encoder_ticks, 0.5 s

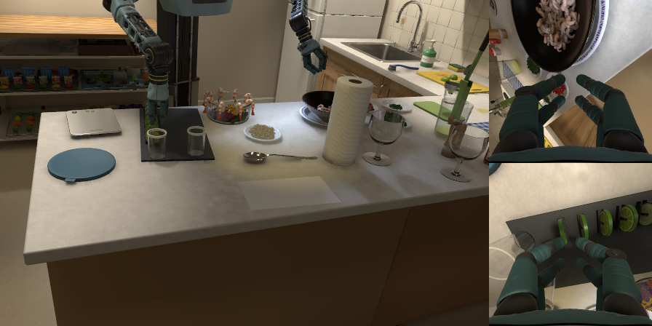R joints 65 68 -89 67 91 -68 -138, 458 -505 1001, -4 2 -100, -73 68 5, 14, tips 18 -16 131, 19 15 131, -19 15 131, -19 -15 131. L joints 70 70 -95 118 35 -59 76, 511 307 1075, 57 12 -81, -80 -13 -58, 15, tips 19 16 131, 19 -15 131, -19 -16 131, -19 15 131. Torso joints 913. Base. Camera 1552 -1268 1570, -59 65 -47, 71 70 9
2789,2817,1032,2812,3087,1272,474,14,18,-16,131,19,15,131,-19,15,131,-19,-15,131,2840,2850,963,3388,2442,1372,2918,15,19,16,131,19,-15,131,-19,-16,131,-19,15,131,913,0,0,2048

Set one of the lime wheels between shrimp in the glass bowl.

2760,2821,1039,2777,3094,1319,315,15,18,-16,131,19,15,131,-19,15,131,-19,-15,132,2840,2849,963,3388,2442,1372,2918,15,19,16,131,19,-16,131,-19,-16,131,-19,16,131,913,0,0,2048
